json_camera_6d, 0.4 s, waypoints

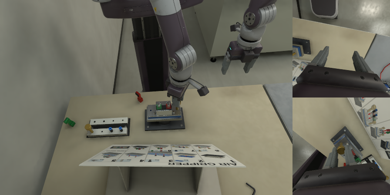R 125 13 679, 10 57 81, -51 73 -45, 25. L 355 -112 686, 10 58 81, 99 -6 -8, 76. Base. Camera 719, -10 -58 -81
{"right": {"position": [0.125, 0.013, 0.679], "rotation": [0.857, 0.368, -0.362, -0.506, 0.733, -0.454], "gripper": 0.025}, "left": {"position": [0.355, -0.112, 0.686], "rotation": [0.004, -0.811, 0.585, 0.995, -0.056, -0.084], "gripper": 0.076}, "base": [0.000, 0.000, 0.000]}

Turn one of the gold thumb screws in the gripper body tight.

{"right": {"position": [0.125, 0.013, 0.678], "rotation": [0.850, 0.378, -0.367, -0.518, 0.728, -0.449], "gripper": 0.040}, "left": {"position": [0.354, -0.111, 0.685], "rotation": [-0.003, -0.808, 0.589, 0.995, -0.060, -0.077], "gripper": 0.076}, "base": [0.000, 0.000, 0.000]}
